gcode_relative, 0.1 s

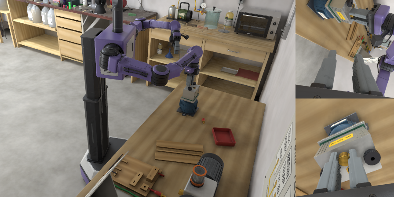R 527 -7 201, 0 0 -100, 53 85 0, 18. L 415 201 331, 19 -80 -57, 15 -55 82, 30. Base. Camera 451 -1417 934, -11 84 -53, 98 17 6

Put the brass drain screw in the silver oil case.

T1 G91 G1 X-0.3 Y-0.1 Z-1.9 A0.0 B0.0 C0.0 S0.0
